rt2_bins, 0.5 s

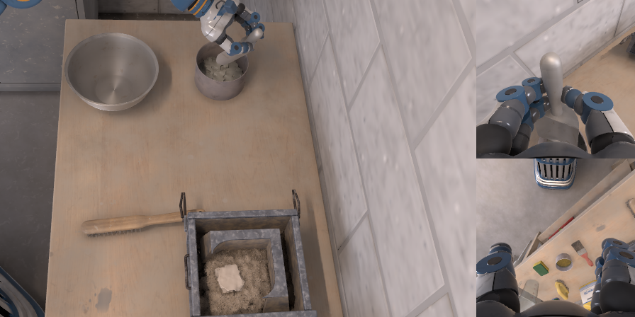R 447 25 1197, 0 0 -100, 0 100 0, 115, tips 0 -72 116, 15 70 117, -15 70 117. L 382 839 1122, 82 33 -47, 23 -94 -26, 10, tips 0 16 115, 15 -17 117, -15 -16 117. Camera 851 60 2134, -25 45 -86, 76 64 12

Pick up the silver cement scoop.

0 128 128 128 128 128 128 0 128 128 128 128 128 128 128 128 128 118 132 79 122 105 131 255 128 128 128 128 128 128 128 128 128
